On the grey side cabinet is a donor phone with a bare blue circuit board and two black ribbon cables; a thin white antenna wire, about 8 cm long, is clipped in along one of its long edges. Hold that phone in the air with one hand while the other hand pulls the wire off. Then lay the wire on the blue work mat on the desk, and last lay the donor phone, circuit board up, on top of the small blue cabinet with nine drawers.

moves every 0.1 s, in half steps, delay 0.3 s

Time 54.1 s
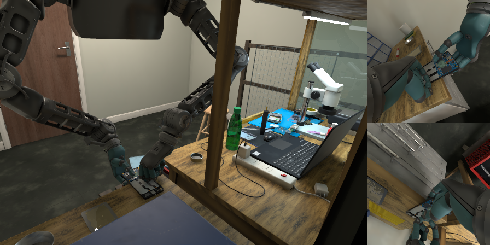C523 R461619408574500433500600500021t515529625i521566625m504565625r488565622e378537396 L478620407504600498569499572000t517460607i519445608m507455564r490458556e550529482

Rt500505500i500496500m500495500r500495500 Lm500500506r500501506
Rt500505500i500495500m500495500r500494500 Lm500500505r500501505
Rt500501500i500495500m500495500r500494500 Lm499500502
Ri500495500m500499500r500495500 Lm499500502
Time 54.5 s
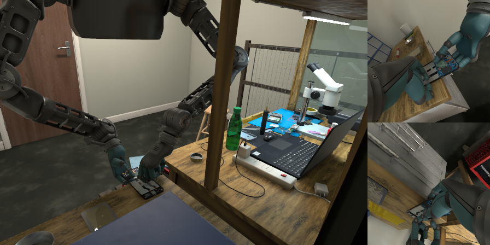C523 R461619408574500433500600500010t515535625i521561625m504559625r488559622e378537396 L478620407504600498569499572004t517467607i518438608m507456569r490459561e550529482

Rt500500499i500495500r500500499
Rt500504499i500497500m500498499r500498499
Rt502520493i499492496m500494497r501496498
Rt504536483i499484491m501489495r501495498
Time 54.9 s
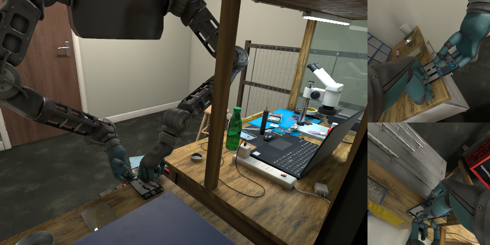C523 R461619408574500433500600500004t515536625i521555625m504554626r487554622e378537396 L478620407504600498569499572005t517467607i518438608m506456573r490460566e550529483

Rt506545473i498476486m501486492r501493497
hold
Rt505543474i495478488
Ri497477488m501487493 Li500501500
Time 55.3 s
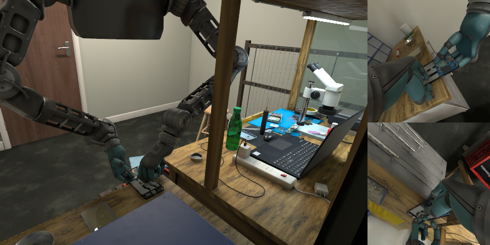C523 R461619408574500433500600500000t516538625i522553625m504553625r488553622e378537396 L478619407504600498569499572005t517467607i518438608m506457574r490460566e550529483

hold
hold
R501496502 L500478500
R501488502 L500450500
R500466500500500500500 L496424498
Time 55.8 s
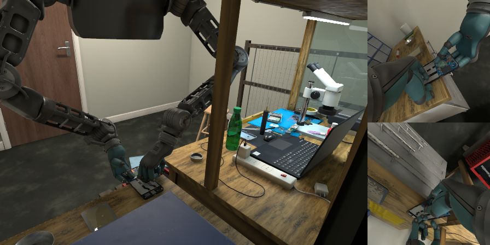C523 R461619408574500433500600500000t515539624i521553625m503553625r487552622e378537396 L478619407504600497569499572005t517467607i518439608m506457574r490460566e550529482

R500442496497498502500i498475486 L490412495498496501500e523474500
R495422489490492506500 L477408486494490506500
R494412483480486510500t502540475i498473485r500498499 L470410479488484510500
R489414471474482514500i498471484m502488493r500499500e478450457 L465416470482480513500
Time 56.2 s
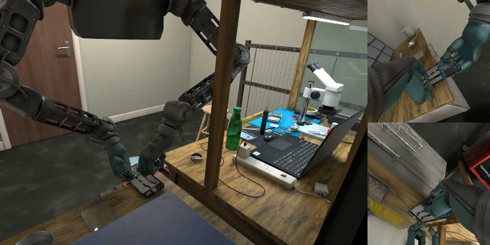C523 R461616408574500433500600500000t516539624i521554625m503552625r488550621e377536395 L478611407504600497569499572005t517467607i518439608m506457574r490460566e553527483

R487422464470478516500t497537477i498469483m502488493 L462422462479478516500
R486434455468476517500t496535478r501498499 L463432452476476518500
R484450451468476517500e462452474 L463444448475476520500
R485470457470480516500t494535479e458466489 L467466452478478518500
